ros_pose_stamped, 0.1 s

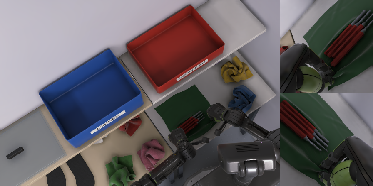R 353 -171 14, 0 -1 -100, 98 20 0, 0, tips 14 35 123, 21 46 124, 5 46 124, -13 47 122, -27 49 110. L 357 26 16, 1 0 -100, -98 21 -1, 0, tips 15 -38 125, 22 -50 125, 7 -50 126, -12 -47 122, -28 -49 109. Base. Camera -57 321 1932, 36 -13 -92, -55 -83 -10
right_pose: {position: {x: 0.3535, y: -0.1713, z: 0.0140}, orientation: {x: 0.633, y: 0.774, z: -0.001, w: 0.003}}
right_gripper: {position: 0.0000}
right_thumb: {thumb_x: 0.0144, thumb_y: 0.0345, thumb_z: 0.1227}
right_index: {index_x: 0.0214, index_y: 0.0463, index_z: 0.1243}
right_middle: {middle_x: 0.0054, middle_y: 0.0458, middle_z: 0.1241}
right_ring: {ring_x: -0.0128, ring_y: 0.0472, ring_z: 0.1220}
right_little: {little_x: -0.0273, little_y: 0.0491, little_z: 0.1096}
left_pose: {position: {x: 0.3568, y: 0.0257, z: 0.0160}, orientation: {x: -0.630, y: 0.777, z: -0.002, w: 0.003}}
left_gripper: {position: 0.0000}
left_thumb: {thumb_x: 0.0149, thumb_y: -0.0379, thumb_z: 0.1253}
left_index: {index_x: 0.0221, index_y: -0.0496, index_z: 0.1254}
left_middle: {middle_x: 0.0066, middle_y: -0.0500, middle_z: 0.1262}
left_ring: {ring_x: -0.0123, ring_y: -0.0470, ring_z: 0.1220}
left_little: {little_x: -0.0280, little_y: -0.0487, little_z: 0.1091}
base: {forward: 0.0000, left: 0.0000, turn_left: 0.000}

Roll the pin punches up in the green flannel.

right_pose: {position: {x: 0.3529, y: -0.1708, z: 0.0119}, orientation: {x: 0.633, y: 0.774, z: -0.001, w: 0.002}}
right_thumb: {thumb_x: 0.0176, thumb_y: 0.0591, thumb_z: 0.1127}
right_index: {index_x: 0.0190, index_y: 0.0327, index_z: 0.1180}
right_middle: {middle_x: 0.0044, middle_y: 0.0388, middle_z: 0.1209}
right_ring: {ring_x: -0.0128, ring_y: 0.0471, ring_z: 0.1220}
right_little: {little_x: -0.0272, little_y: 0.0495, little_z: 0.1096}
left_pose: {position: {x: 0.3566, y: 0.0265, z: 0.0124}, orientation: {x: -0.630, y: 0.776, z: 0.000, w: 0.003}}
left_thumb: {thumb_x: 0.0185, thumb_y: -0.0701, thumb_z: 0.1108}
left_index: {index_x: 0.0189, index_y: -0.0323, index_z: 0.1175}
left_middle: {middle_x: 0.0052, middle_y: -0.0388, middle_z: 0.1210}
left_ring: {ring_x: -0.0123, ring_y: -0.0472, ring_z: 0.1219}
left_little: {little_x: -0.0279, little_y: -0.0487, little_z: 0.1091}
base: {forward: 0.0000, left: -0.0001, turn_left: 0.000}
